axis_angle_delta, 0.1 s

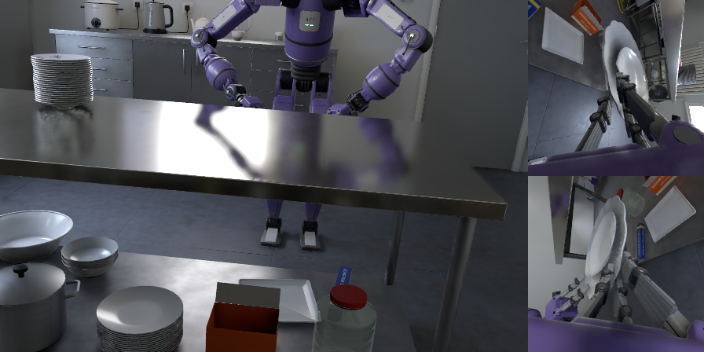R 426 -128 515, 62 64 -45, -23 -39 -89, 7. L 427 78 514, 62 -65 -45, 23 -40 89, 13. Camera 2426 11 989, -95 -7 -32, -9 99 6

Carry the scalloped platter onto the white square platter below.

right position: -0.1 0.1 -0.1; rotation: -0.70 -0.48 0.53 1.8; gripper: 0.0
left position: -0.1 -0.1 -0.1; rotation: 0.81 -0.33 -0.48 1.8; gripper: 0.0
